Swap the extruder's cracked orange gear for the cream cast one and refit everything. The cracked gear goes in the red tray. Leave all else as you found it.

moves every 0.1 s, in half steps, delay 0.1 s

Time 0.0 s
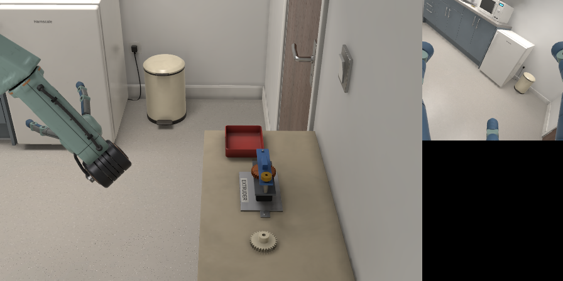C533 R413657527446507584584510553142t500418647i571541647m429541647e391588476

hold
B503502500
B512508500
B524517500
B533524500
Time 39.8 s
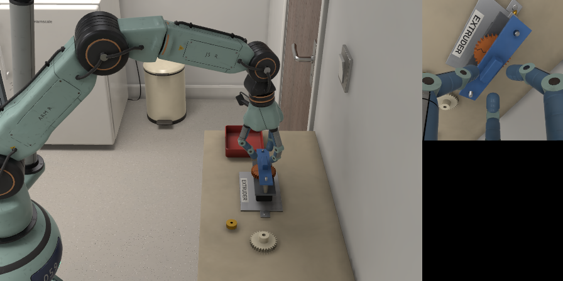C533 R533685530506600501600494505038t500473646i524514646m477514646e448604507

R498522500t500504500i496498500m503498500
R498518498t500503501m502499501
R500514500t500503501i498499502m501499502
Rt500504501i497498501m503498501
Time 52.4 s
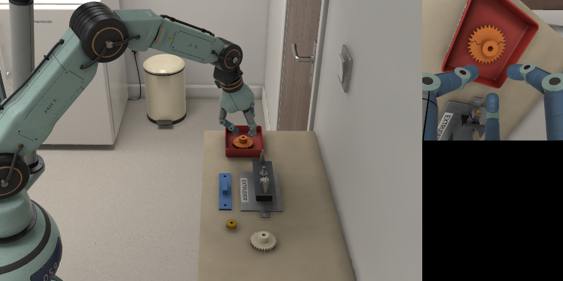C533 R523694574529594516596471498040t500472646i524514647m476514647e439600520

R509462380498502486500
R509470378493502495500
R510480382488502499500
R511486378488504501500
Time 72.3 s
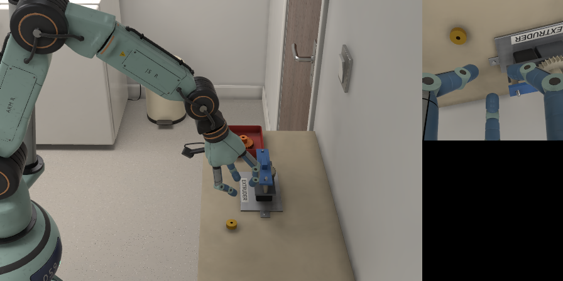C533 R515692505533594503559477578040t500472647i525514647m476514647e422585495

R478554463486450549500
R489544478493466541500
R495524491497484526500
R498508498
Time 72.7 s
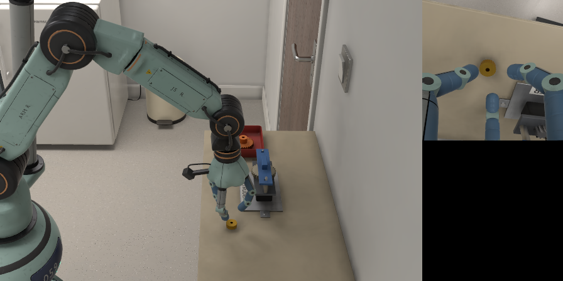C533 R510702498502600501533499594040t500472647i525514647m476514647e435592494

hold
hold
R504510499t500501500i499499500m501500500
R507522495i498499499m502499499
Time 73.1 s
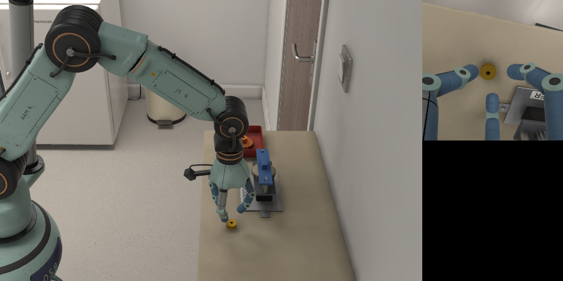C533 R510703498500600500533500594040t500472647i525514647m476514647e437594494

R509530493i498499500m501500500
R509532495t500501500
R504528497t500504498i495497498m505497498
R502522500t500503500i498499500m502499500
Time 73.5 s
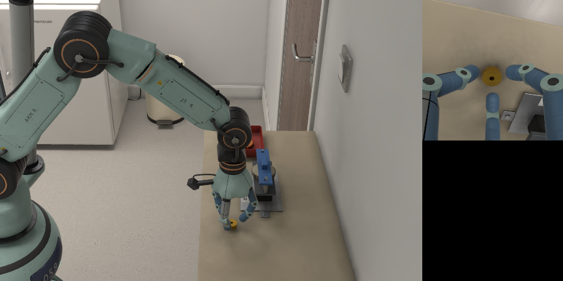C533 R511709496499600500533500594037t500473647i523513647m477513647e441597493

R500512500t500504499i495497498m505497498
Rt500507497i491495496m509495496
R500502500t500501500i498499500m502499500
Rt500502501i499499502m500500502
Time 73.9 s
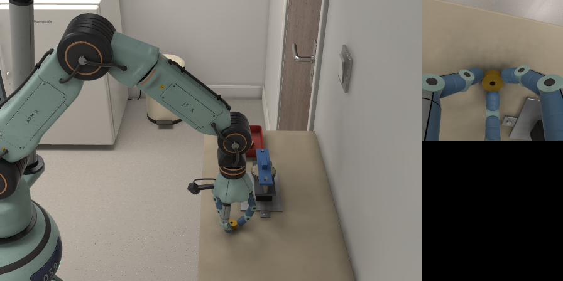C533 R511712496500600500533500594024t500479645i517510644m483510644e442598493

Rt500498501i501500501m499501501
Rt500506498i492496497m507496497
Rt500512495i485492492m515491493
Ri485492492m515491493
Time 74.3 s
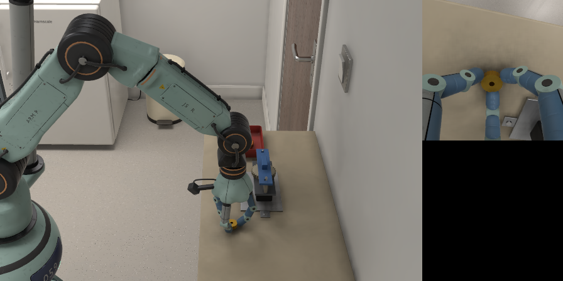C533 R511712496500600500533500594022t500480645i516509645m484509645e442598493

Ri487492493
hold
Rm513493493
hold
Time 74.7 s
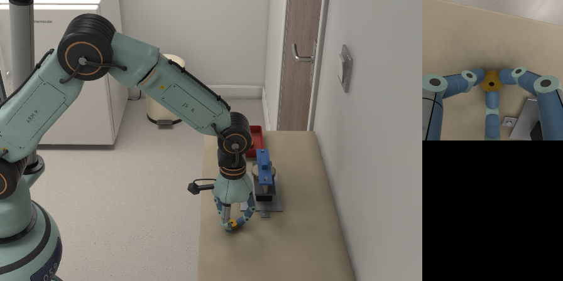C533 R511712496500600500533500594020t500481645i515509645m484509645e442598493

R500496500500498500500
R500486500500484500500
R500470502499466496500
R503446506496442481500
R511426511492420467500
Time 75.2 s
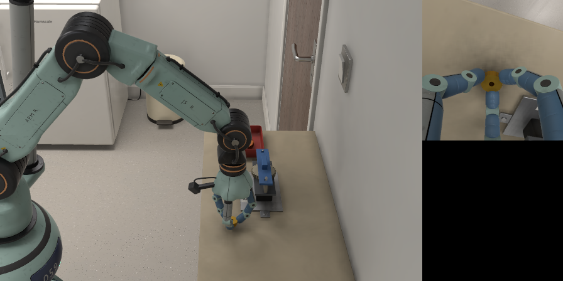C533 R512709497501600500521500598020t500481645i515509645m484509645e440596494

R521416523487408462500
R536418535484408468500
R556432551480408479500
R567452559479412491500
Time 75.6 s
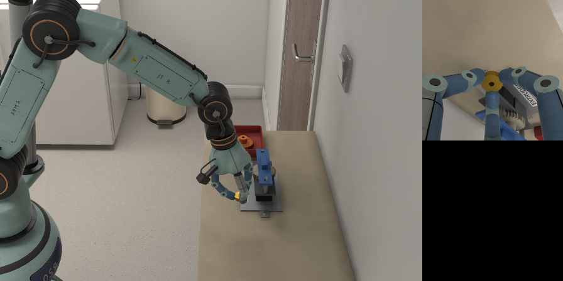C533 R517691502526597501458511590020t500481645i515509645m484509645e427587494

R564472554478410511500
R551488543478412528500
R537504529485432537500
R522514519491454537500
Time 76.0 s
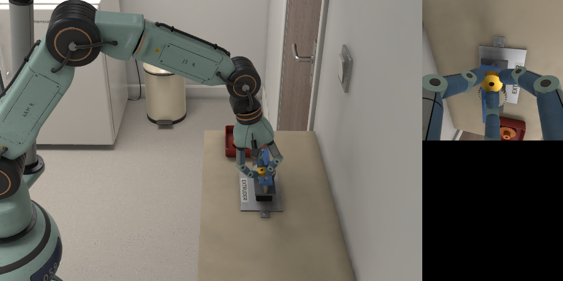C533 R530684513518598502410516542020t500481645i515509645m484509645e438595499

R509512507497478522500
R502504500499494508500i488492494m514494493
hold
hold
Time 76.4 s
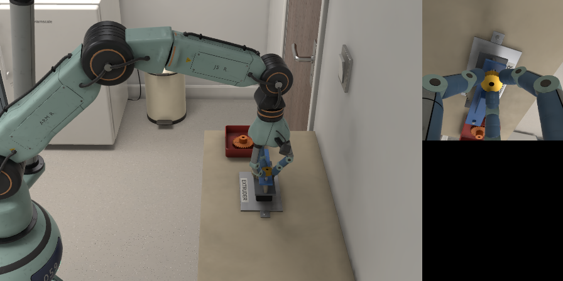C533 R533686515500600500402500521020t500481645i515509645m484509645e449605502

hold
R502502500
R500504502
R500508502
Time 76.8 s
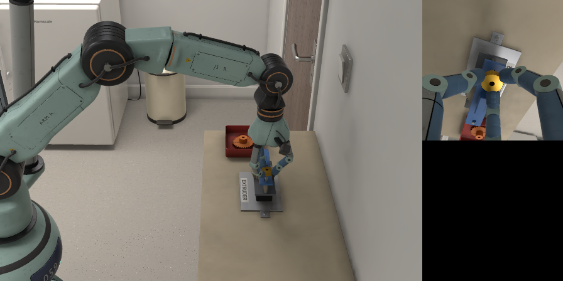C533 R533686515500600500402500521020t500481645i516508645m485510645e449605502

R500510500
R500510500
R500510500
R500510500
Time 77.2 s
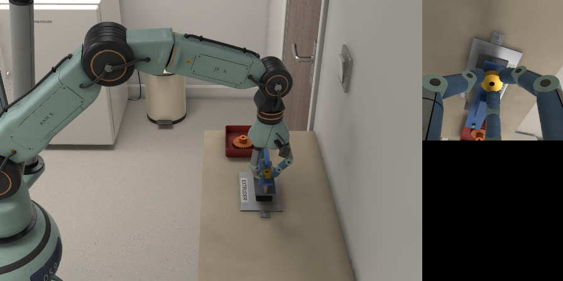C533 R533688515500600500402500521020t500481645i516508645m485510645e450605502

R500508500
Ri486493493m512492493
hold
R500500500
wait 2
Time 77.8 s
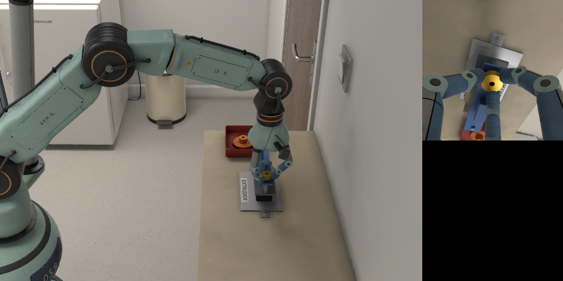C533 R532689515500600500402500521020t500481645i515509645m485509645e450606502

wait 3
R500500500500544500500
R500500500500590500500
R500500500500606500500
R500500500502606500500
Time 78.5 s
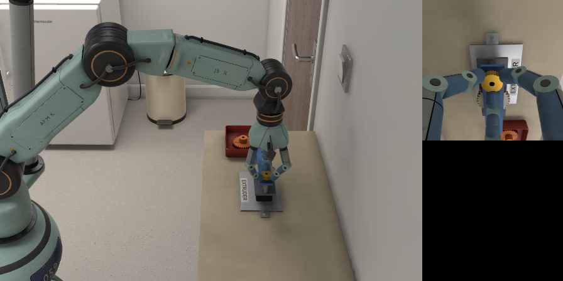C533 R533689515500600500420500560020t500481645i515508645m485509645e450606502

R500500500502608500500
R500500500500608500500
R500500500500606500500
R500500500500608500500
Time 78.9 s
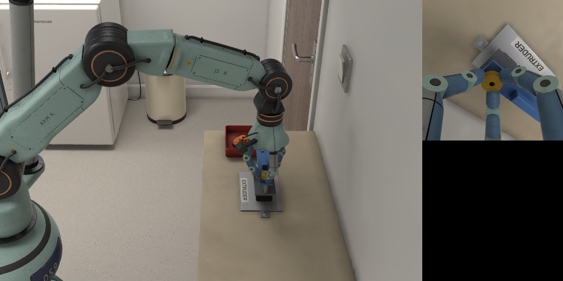C533 R533689515500600500488500599020t500481645i515509645m485509645e450606502

R500500498502608500500
R500500498502608500500
R500500500500608500500
R500500500500608500500
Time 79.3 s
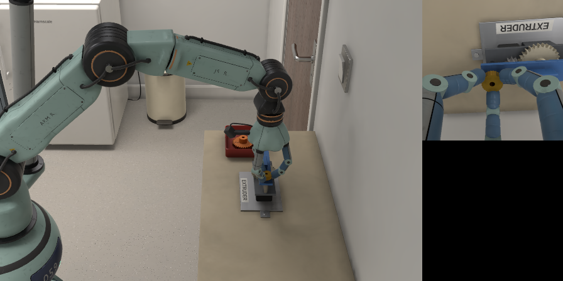C533 R533689515500600500564500577020t500481645i515509645m485510645e450606502

R500500500502608500500
R500500500502608500500
R500500500500608500500
R500500500500608500500
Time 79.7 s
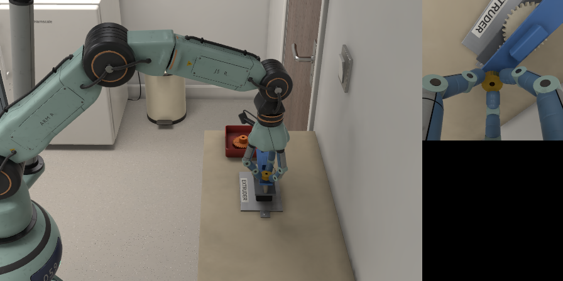C533 R533690515500600500600500507020t500481645i515509645m485509645e450606502

R500500500500606500500
R500500500502608500500
R500500500502608500500
R500500500500606500500
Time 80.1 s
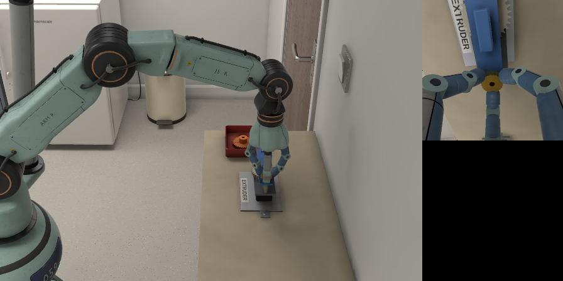C533 R533690515500600500573500432020t500481645i515509645m485509645e450606502

R500500500500604500500
R500500500500606500500
R500500500500606500500
R500500502500606500500
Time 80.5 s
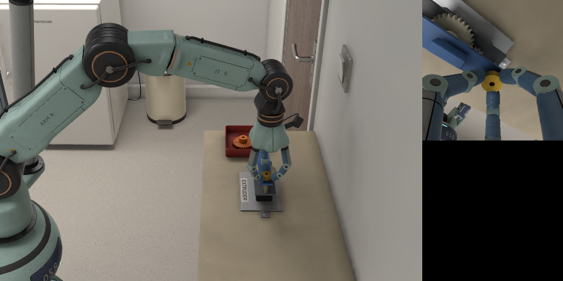C533 R533690515500600500501500400020t500481645i515509645m485509645e450606502

R500500502500606500500
R500500500500608500500t500507497i490494495m510493495
R500500500500608500500t500502499i496498498m503498498
R502500502500592500500t500499500i501501500m499500500
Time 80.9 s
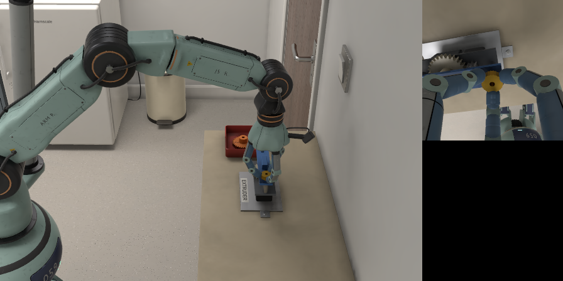C533 R533690515500600500429500430021t500481645i515509646m485510645e450606502

R502500502500514500500t500497500i502502500m497501500
R500500500500434500500
R500500500500398500500m499500500
R500500500500390500500
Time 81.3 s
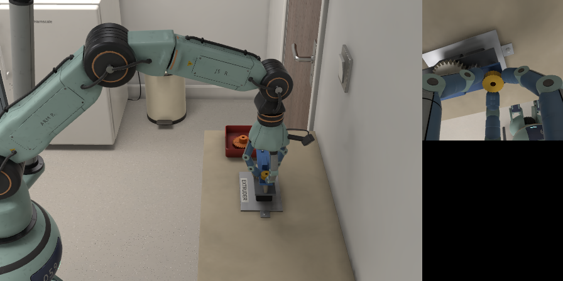C533 R533690515500600500433500426026t500478645i518511646m482511645e450606502

R500500500500390500500
R500500500500392500500i502500500m499501500
R500500500500390500500t500499500i502501500
R500500500500390500500i502501500
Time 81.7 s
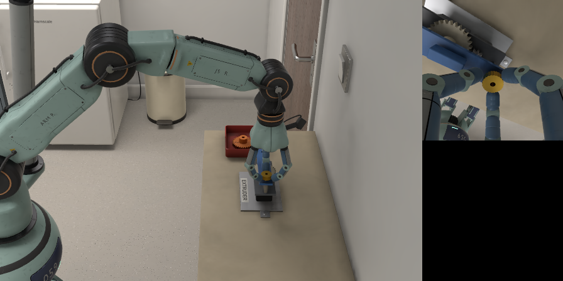C533 R533690515500600500511500401027t500478645i518511646m482511645e450606502

R500500500500392500500t500498501i502501501m498501501
R500500500500392500500
R500500500500392500500
R500500498500390500500i501500500
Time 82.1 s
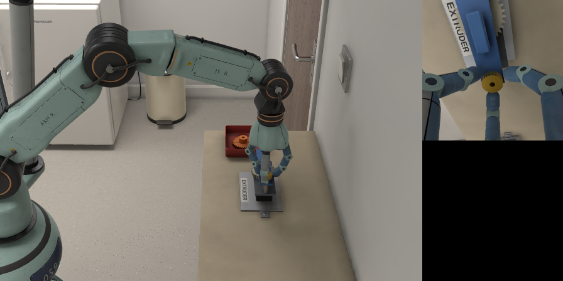C533 R533690515500600500581500441032t500476646i520512646m480512646e450606502

R500500498500392500500t500499500m499500500
R500500500500390500500
R500500502500390500500
R500500502498388500500
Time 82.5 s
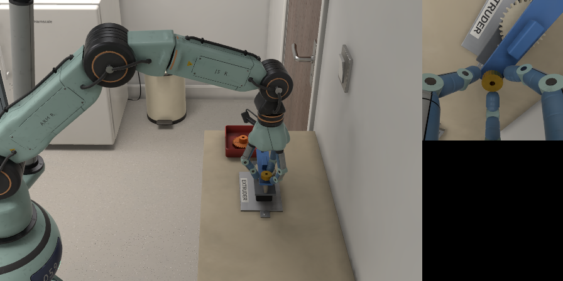C533 R533689515500600500598500519033t500475646i521512646m479512646e450606502

R500500500498390500500
R500500500500392500500
R500500498500390500500
R500500500500390500500
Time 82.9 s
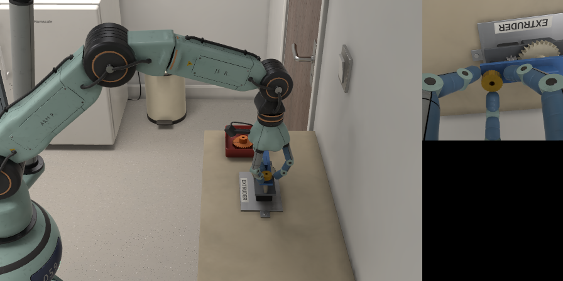C533 R533689515500600500551500586033t500475646i521512646m479512646e450606502

R500500500500390500500
R500500500498392500500
R500500500498392500500
R500500500500388500500
